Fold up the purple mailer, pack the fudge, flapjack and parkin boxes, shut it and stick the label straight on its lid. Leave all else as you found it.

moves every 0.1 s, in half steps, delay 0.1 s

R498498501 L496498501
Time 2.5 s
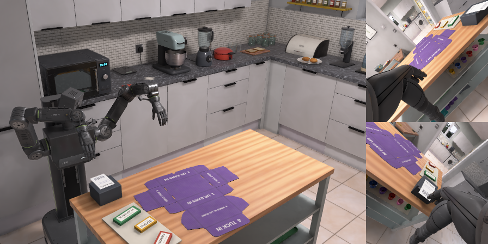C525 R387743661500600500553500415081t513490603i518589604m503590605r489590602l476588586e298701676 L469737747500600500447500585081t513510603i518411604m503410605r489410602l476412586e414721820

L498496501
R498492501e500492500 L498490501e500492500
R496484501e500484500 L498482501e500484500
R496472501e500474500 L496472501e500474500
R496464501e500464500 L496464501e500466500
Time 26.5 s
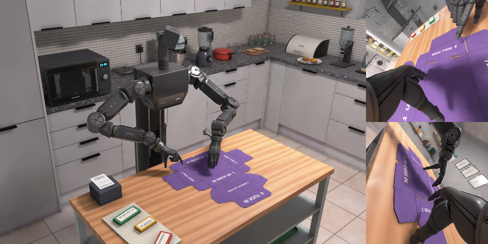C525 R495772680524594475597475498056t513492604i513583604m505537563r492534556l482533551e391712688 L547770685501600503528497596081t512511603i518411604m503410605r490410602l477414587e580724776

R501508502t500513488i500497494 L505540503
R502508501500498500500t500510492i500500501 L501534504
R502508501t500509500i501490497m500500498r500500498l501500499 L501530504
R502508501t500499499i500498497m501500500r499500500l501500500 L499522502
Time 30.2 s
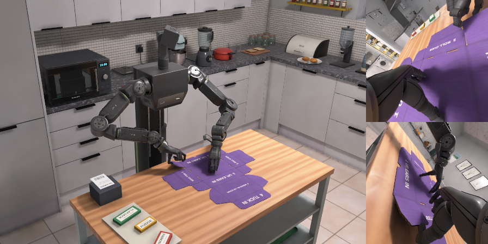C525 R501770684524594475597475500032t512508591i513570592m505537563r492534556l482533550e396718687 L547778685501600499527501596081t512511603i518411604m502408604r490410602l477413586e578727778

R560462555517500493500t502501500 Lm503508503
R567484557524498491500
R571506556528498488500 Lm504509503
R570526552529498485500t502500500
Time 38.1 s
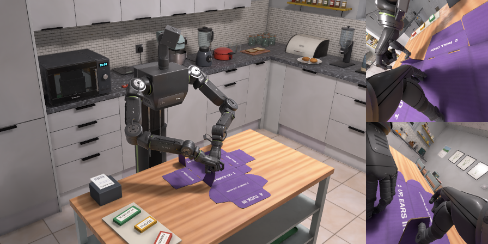C525 R548764651531595494594469488033t512508591i513570592m505537563r492534556l482533550e441720673 L548777685501600499527501596081t513511603i518411604m504413605r490410602l477413586e578727778

R374502471477508513500
R366522478476508511500 Lm500496501
R363532481476508509500
R364536485475510508500 Lm500498502
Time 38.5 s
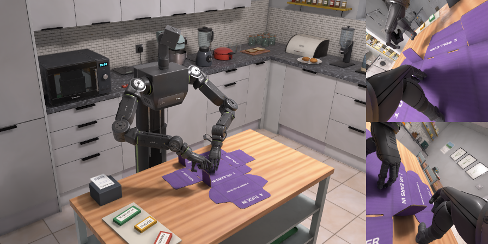C525 R526762645522595479596475487032t512509591i513570592m505537563r492534556l482533550e420716674 L548778685501600499527501596081t513511603i518411604m504410605r490410602l477413586e578727778

R367540488477510507500
R369542496477510507500
R378552512479510506500 Lm500501502
R393556526481510506500 Lm500503502
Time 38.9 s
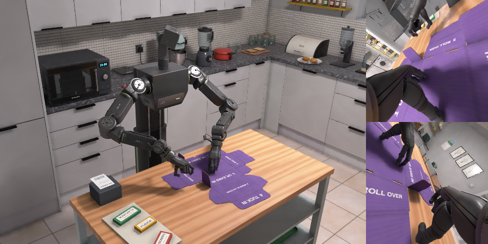C525 R507767643518593467596476485032t512509591i513570592m505537563r492534556l482533550e407714678 L547778685501600499527501596081t513511603i518411604m504406605r490410602l477413586e578727778

R428546526487508504500
R461526516 Lm500504502
Lm500505502
Lm500506502
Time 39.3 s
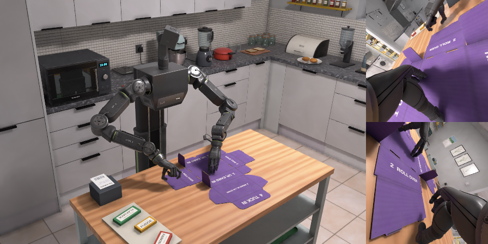C525 R492774646514590458596477483032t512509591i513570592m505537563r492534556l482533550e396714685 L547778685501600499527501596081t513511603i518411604m503406605r490410602l477413586e578727778

Lm500506502
Lm500507503
Lm500507503
Lm500508503
R502508499 Lm500509503
R503516497500498500500
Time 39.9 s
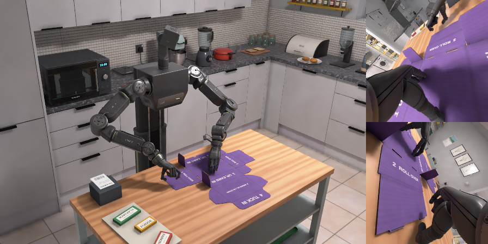C525 R492774646514590458596477483032t512509591i513570592m505537563r492534556l482533550e396714685 L547778685501600499528501596081t513511603i518411604m503407605r490410602l477413586e578727778

R505522494 Lm500510503
R505524494500496500500
R505522494 Lm500511503
R505522494
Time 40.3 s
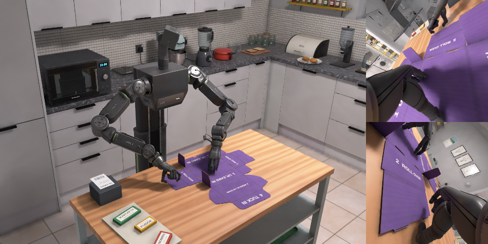C525 R492778645514590458596477484032t512509591i513570592m505537563r492534556l482533550e397716685 L547778685501600499528501596081t513511603i518411604m503408605r490410602l477413586e578727778

R511514501500498500500 Lm500512503
R517506507
R517498509t501500500
R512494505 Lm501513503
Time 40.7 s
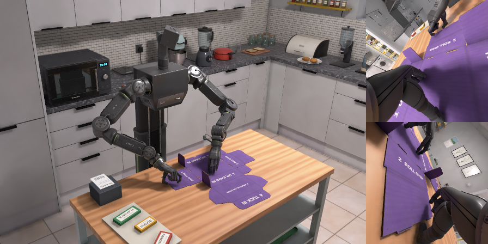C525 R494780645515590459596477485031t511509591i513570592m505537563r492534556l482533550e399718685 L547778685501600499528501596081t512511603i518411604m503408605r490410602l477413586e578727778

R499498498t503499500
R493504496 Lm501513503
R498506501 Lm500514503
R506504507 Lm500514503
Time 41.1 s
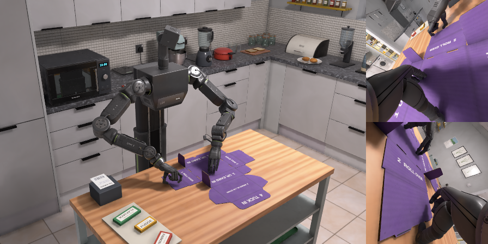C525 R494780645515590459596477485031t513510591i513570592m505537563r492534556l482533550e399718685 L547778685501600499528501596081t513511603i518411604m503408605r490410602l477413586e578727778

R511502507
R510498505 Lm501515503
R510480505t503500500 Lm501515503
R511462507t504500500 Lm501515503
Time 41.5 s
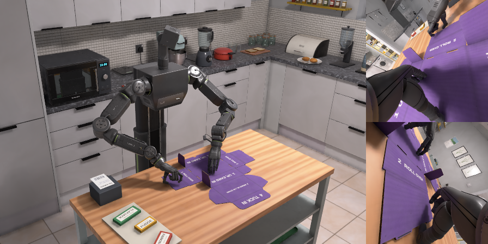C525 R495779646515590459596478485033t511508591i513570592m505537563r492534556l482533550e399718685 L547778685501600499528501596081t513511603i518411604m503409605r490410602l477413586e578727778

R516438510e495468485 Lm501515503
R519426515t503502499
R527420519t503502499 Lm502512503
R534420523 Lm502510503
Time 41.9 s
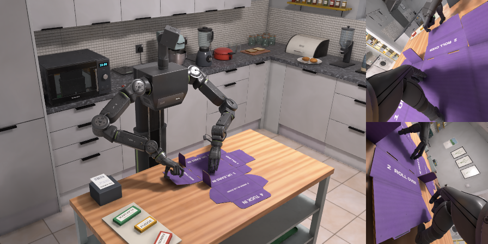C525 R497769647515590458596477485033t513508591i513570592m505537563r492534556l482533550e398713682 L547777685501600499527501596081t513511603i518411604m502413605r490410602l477413586e578727778

R542424527t503502499
R545432530t503502499 Lm502509503
R534452523t500501500 Lm502508502
R516472512t498499500 Lm502508502
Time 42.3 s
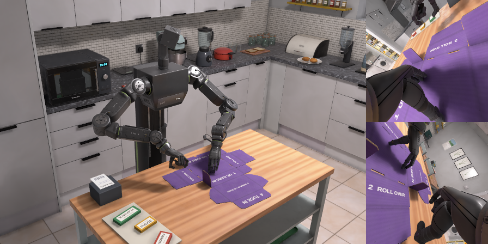C525 R504758652515590459596477485031t515510591i513570592m505537563r492534556l482533550e401712680 L548777685501600498527501596081t513511603i518411604m503413606r490410602l477413586e578727778

R492476494
R474472485t498499500 Lm502508503
R474474483 Lm502507503
hold
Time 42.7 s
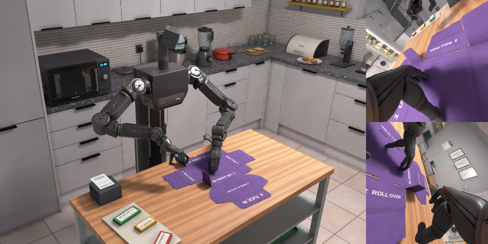C525 R502754650515590459596477485032t513509591i513570592m505537563r492534556l482533550e400710680 L548777685501600498527501596081t513511603i518411604m503413605r490410602l477413586e578727778

Lm502506502
hold
Lm502506502
Lm502505502
hold
Lm502504503
R499500498
hold
Lm503503502
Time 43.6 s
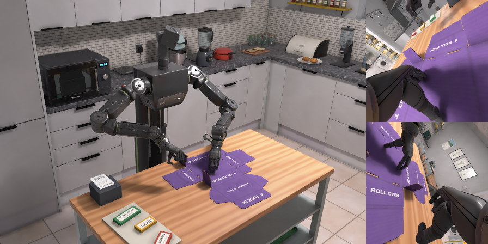C525 R500753649515590459596477485032t512509591i513570592m505537563r492534556l482533550e398708680 L548777685501600498527501596081t513511603i518411604m503412606r490410602l477413586e578727778

hold
hold
R488540493 L497522505
R475578487 L497526505m502502502
R465606481
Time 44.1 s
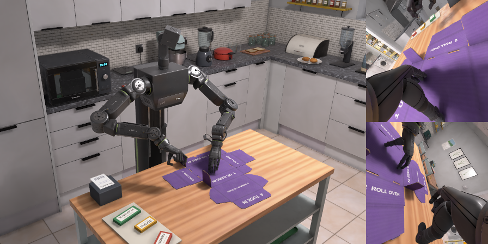C525 R499757648515590459596477485032t512509591i513570592m505537563r492534556l482533550e398709681 L548777685501600498527502596081t513511603i518411604m504412605r490410602l477413586e578727778

R463610480 Lm502502502
R470598484
R478584490 Lm502501502
R488566495
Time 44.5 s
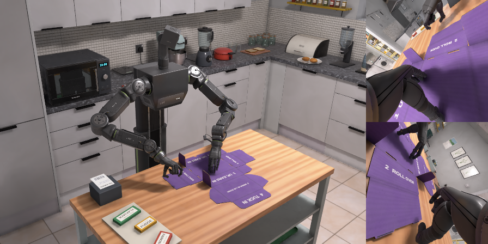C525 R494772646515590459596477485032t512509591i513570592m505537563r492534556l482533550e397713683 L548778685501600498527502596081t513511603i518411604m504412605r490410602l477413586e578727778

R498550499
R507530504 Lm502500502
R515514508
R515502508
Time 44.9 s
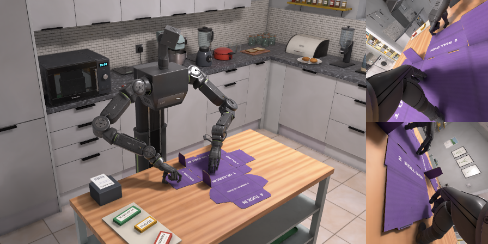C525 R494780646515590458596477485032t511509591i513570592m505537563r492534556l482533550e399718685 L548778685501600498527502596081t512511603i518411604m503411605r490410602l477413586e578727778

R512496505t502500500 Lm502500502
R509480503
R509462503 Lt501499500
R515442508t503500500 Lm502499502
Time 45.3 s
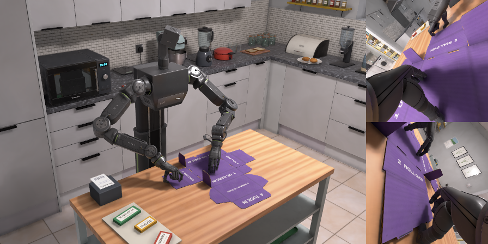C525 R495777647515590458596477485033t511508591i513570592m505537563r492534556l482533550e399717685 L548778685501600498527502596081t513511603i518411604m503412605r490410602l477413586e578727778

R521430513t503501500
R530424518
R536422523t504502499 Lm503498502
R546424528
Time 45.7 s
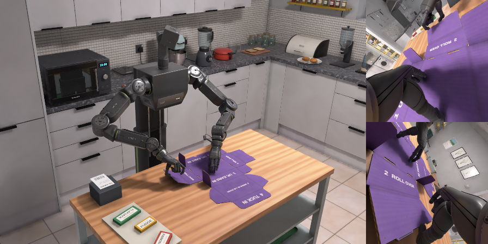C525 R498767649515590458596477485033t511508592i513570592m505537563r492534556l482533550e399714683 L548778685501600498527502596081t513510603i518411604m503412605r490410602l477413586e578727778

R549430531t504502499
R539450526t504502499 Lm503497502
R521470513
R492476494
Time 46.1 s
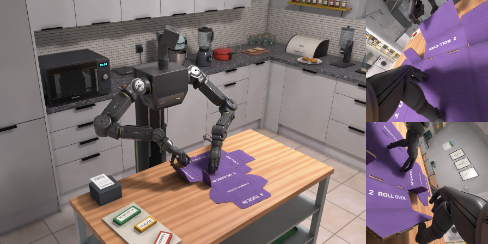C525 R505757653515590458596477485031t513510591i513570592m505537563r492534556l482533550e402714680 L548778685501600498527502596081t513510603i518411604m504411605r490410602l477413586e578727778

R471472480 Lt499500500
R470476478 Lt499499500
R481484485t500499500
Rt498499500 Lm501500502
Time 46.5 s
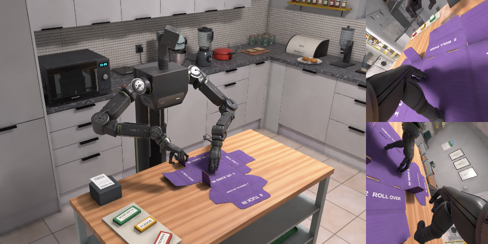C525 R501753651515590458596477485030t516511591i513570592m505537563r492534556l482533550e399710680 L548778685501600498527502596081t513509603i518411604m504407605r490410602l477413586e578728778

Rt497499500 Lt500499500m501501502
Rt498499500 Lt500498500m501502502
hold
Lm500504502
hold
R501504496 Lt501498501m500505502
Lm500506502
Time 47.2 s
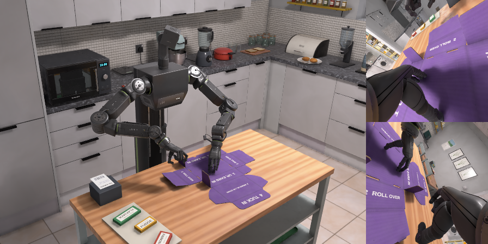C525 R501753651515590458596477485032t513509591i513570592m505537563r492534556l482533550e399709680 L547778685501600498527502596081t513508603i518411604m504407605r490410602l477413586e578727778

hold
Lt501498500m500506502
Lm500507503
hold
Lm500508503
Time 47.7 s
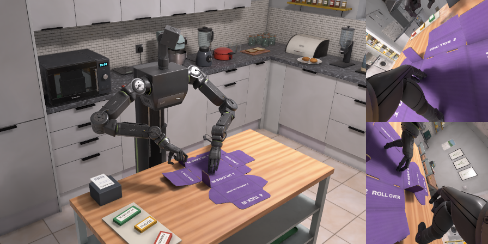C525 R501753650515590459596477485032t513509591i513570592m505537563r492534556l482533550e399709680 L547778685501600498528502596081t513509603i518411604m503408604r490410602l477413586e578727778

Lt501497501
Lm500509503
Lm500509503
Lt501497501m500510504
hold
Lt501498500m500511504
hold
hold
Lm501511503
Lm501512503
hold
hold
Lm500512503
Lm500513504
hold
hold
Lt500499500
Lm500513503
Lm500514503
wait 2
Lt499499501
hold
Lt499499500
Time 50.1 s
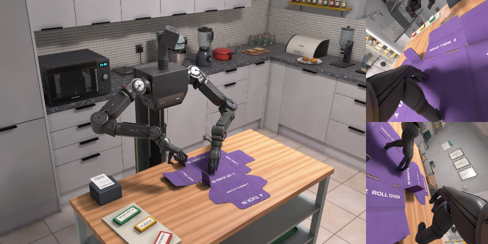C525 R501753650515590459596477485032t513509591i513570592m505537563r492534556l482533550e399709680 L547778685500600498528502596081t513507603i518411604m503410605r490410602l477413586e578727778

hold
Lm501514502
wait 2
Lm501515503
hold
Rt500499502i500501503m500500502
Rt502495508i501507509m499502514r500498507l500499502
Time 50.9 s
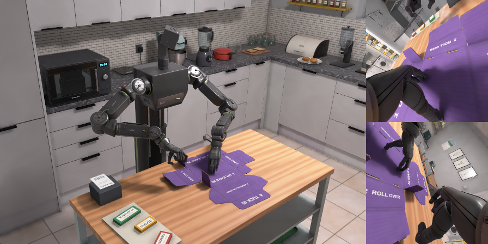C525 R501753650515590459596477485032t513509591i512571592m505537563r492534556l482533550e399709680 L547778685501600498528502596081t513508603i518411604m503410605r490410602l477413586e578727778

Rt501489512i502514512m498518534r499505528l501498516
Rt499484510i503514509m499537537r496532544l498514536
Rt501486504i505510503m499545525r498553536l494543536
Rt499493500m500530509r499548516l492552517 Lm501516504
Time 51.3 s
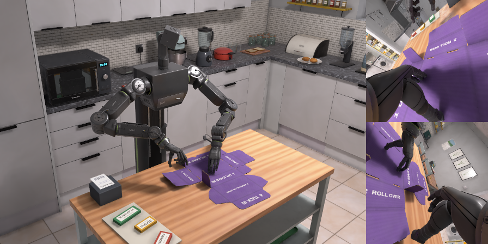C525 R501753650515590459596477485074t514493604i516588604m503570605r489562602l480548588e399709680 L547778685501600498528502596081t513507603i518411604m503410605r490410602l477413586e578727778

Rt499497499i502501500m500519501r501522502l496535500
Rr500510498l500518494
hold
Rr500504499l500504498
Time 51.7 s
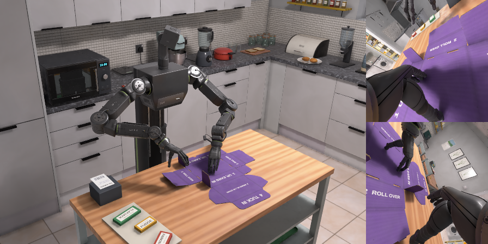C525 R501753650515590459596477485081t513490603i518589604m503589606r489587603l476585587e399709680 L547778685500600498528502596081t513507603i518411604m503410605r490410602l477413586e578727778

R508500506505500503500 L504514513
R531500520517496507500e532504482 L518488532508504498500
R555500538529492514500 L531462553505506496500t500501501
R574500551537490518500 L545452578496508495500t500503501m500515502
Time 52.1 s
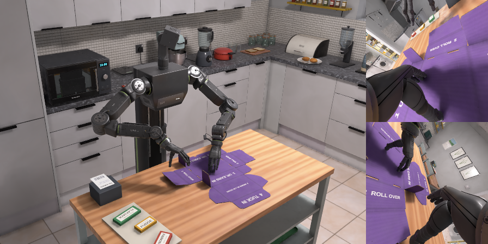C525 R503753651513592463597480485081t513490603i518589604m503589606r490590602l476588586e400709680 L548777687501600499528501596081t513507603i518411604m504416607r490410602l477413586e579727779

R581498561539488519500 L550454598487506491500t500503500m500499499e553466605
R580498566539488519500 L552472618480504489500m499489498
R582502565537488518500 L553488628475502487500m499487497
R586508564532490515500 L555500634473500487500
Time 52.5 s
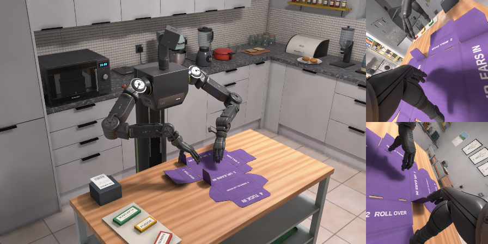C525 R516754661505599485599494488081t513490603i518589604m503589606r490590602l476588586e414713674 L557771702506599491531507595081t513510603i518411604m504417607r490410602l477413586e587723794

R591516565524492511500 L558504635471500488500m500496499
R598524569517496507500 L559506635469500488500
R600532570512498505500 L552504622471502488500m500499500
R601538572 L534502586
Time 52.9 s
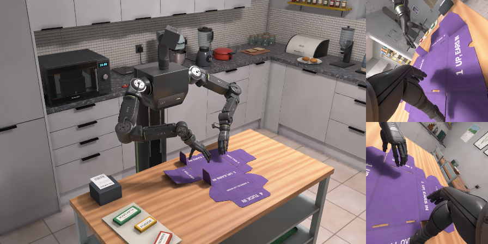C525 R531757672498600499600502492081t513490603i518589604m503589606r490590602l476588586e431718673 L567771722513596474532520593081t513510603i518411604m503411605r490410602l477413586e589717821

R593548566
R569570548
R544588528e544534528
R519588515
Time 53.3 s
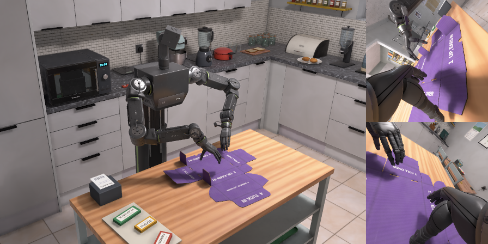C525 R545766682497600501600503492081t513490603i518589604m503589606r490590602l476588586e448724676 L570771730515594469533525591081t513510603i518411604m503410605r490410602l477413586e588711833

R506574507
R499558502
R496544501
R496528501
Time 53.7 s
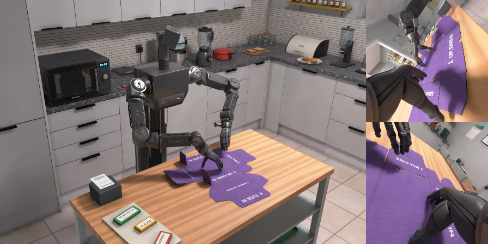C525 R547777683498600501600502492081t513490603i518589604m503589605r490590602l476588586e450728680 L570771730515594469533525591081t513510603i518411604m503410605r490410602l477413586e588711833

L498500501
hold
R498520499m501500502
hold
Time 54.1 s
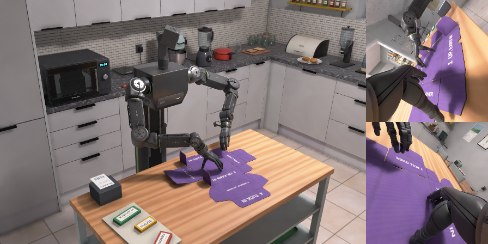C525 R547778683501600500600499492081t513490603i518589604m503589604r490590602l476588586e449730680 L570771730515594469533525591081t513510603i518411604m503410605r490410602l477413586e588711833

hold
Rm500501502
hold
Rm500502503 L503502497
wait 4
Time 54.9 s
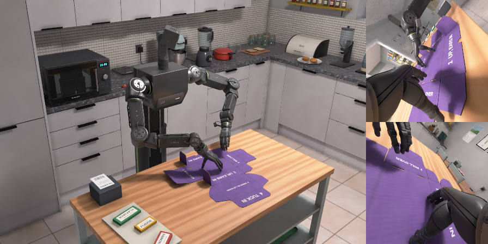C525 R547778683502600499600498492081t513489603i518589604m503589605r490590602l476588586e449730680 L570771730515594469533525591081t513510603i518411604m503410605r490410602l477413586e588711832

L501500498m500501500
Rm500502502 Li498500500m500515499r500506501l499500500
Li497500500m500537489r500533497l501517505
Li496500500m501547469r501553475l504543498
Lm502533463r502544458l506551476
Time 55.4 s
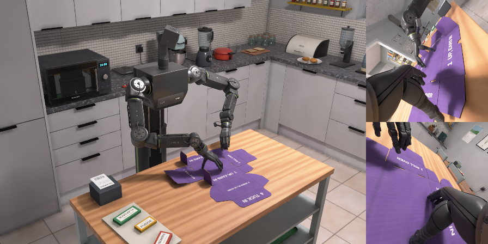C525 R547778683502600499600498492081t513489603i518589604m503593605r490590602l476588586e449730680 L570771730515594469533525591072t513510603i515411604m503440599r490434602l477425591e588711832

Rm501498501 Li498500500m501514474r501520463l504532461
Rm501497501 Lr501504481l501510470
Rm501496501 Lt500501500m500501494l500499487
Rm500495502 Ll501500498
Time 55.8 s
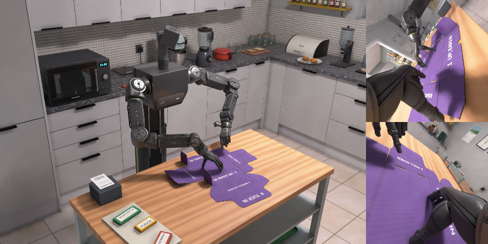C525 R547778683502600500600498492081t513489603i518589604m504593605r490590602l476588586e449730680 L570771730515594469533525591060t513510603i513411604m505463566r491467560l482467554e588711832

Lr500499496l500500497
Rm500494503 Ll500500497
Ll500500498
Rm500493503
hold
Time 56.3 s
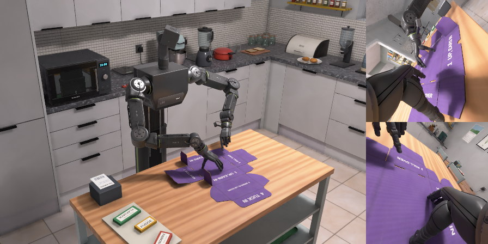C525 R547778683502600500600498492081t513489603i518589604m503593605r490590602l476588586e449730680 L570771730515594469533525591061t513511603i513411604m505463563r492466556l482467550e588711832

Rm500492503 Lt500497501i500502501
Rt500501500m500491503 L502504501t500492501i500508501
Rt500502500 L505506503t500490498i500511496
Rm500490503 L508508506t500489492i500512491
Rt500503500 L508510506t500489487i500510487
Rm500489503 L508510506500502500500t501490494i500504499
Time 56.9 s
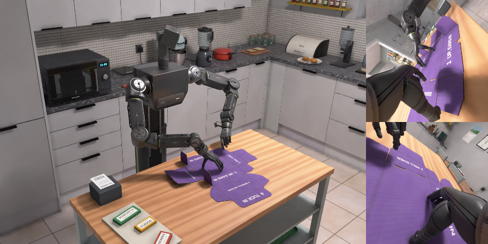C525 R547778683502600500600498492081t513491603i518589604m503592604r490590602l476588586e449730680 L571772731515594469533525591037t513495597i513428596m505463563r492466556l482467550e588711833

Rt500503501 L506510507t500486498i501512498m500500498r500500498l500500498
L508508506t500499497i500501496m501500500r500501500l500500499
Rm501488504 L508510506t500498499i501503498m500500499r500500499
Rt501502501 L508510506t500488496i501510497m500500498r500500498l500500499
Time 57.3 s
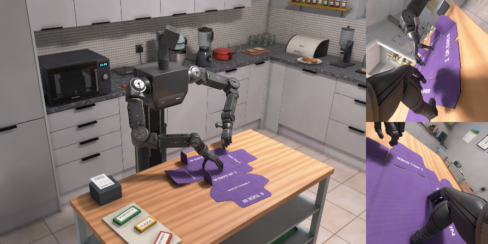C525 R548778683501600500600499492081t513492603i518589604m503592605r490590602l476588586e449730680 L572774732515594469534525591027t513488593i513433593m505463562r492467555l482467549e588710833

Rt501502500 L506510507500502500500t499503498i499497498m500500501r500500501l500500501
Rt500501500m500487503 L506510507
L507510504
Rt500501500 L506514505
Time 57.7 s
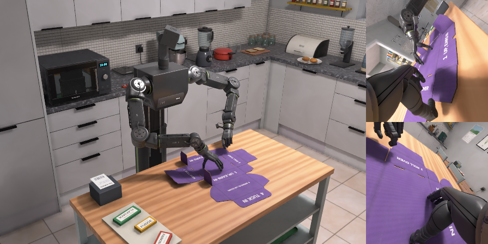C525 R548778683502600499600498492081t513493603i518589604m503591605r490590602l476588586e449730680 L573776733514594468535525590030t513490591i513431591m505463563r492467556l482467550e588710834

Rt500501500m501486503 L505518503
L501522502
L500522500
L500518500
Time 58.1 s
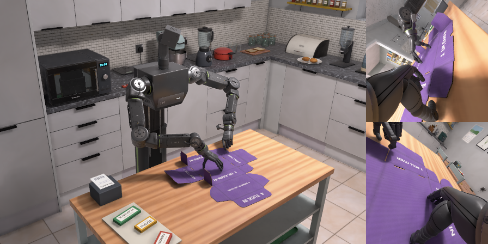C525 R548778683502600499600498492081t513493603i518589604m503591605r490590602l476588586e449730680 L574778734514594468535525590031t512491591i513430591m505463563r492467556l482467550e588710834

Rm500486502
Rm500485502
hold
Lt501501500
Rm501484503
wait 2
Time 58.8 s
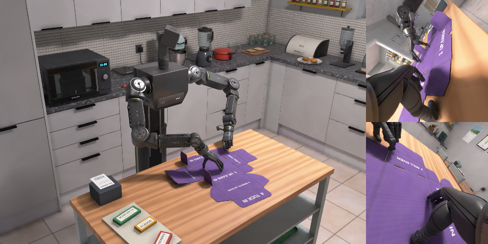C525 R548778683502600500600498492081t513493603i518589604m503591605r490590602l476588586e450730680 L574780734515594469535525590031t512490591i513430591m505463563r492467556l482467550e588711833

hold
Rm501483503 Lt502502500
hold
L497504497
Rm501482503 L489502493
L484500488
L484496488
L489494493
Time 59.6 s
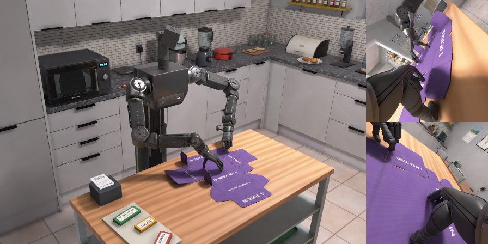C525 R548778683502600499600498492081t513493603i518589604m503591605r490590602l476588586e449730680 L573779733515594469535525590032t512491591i513430591m505463563r492467556l482467550e588712833

L500498500
Rm500482503 L507504504
L502506501t499499500
L492504494
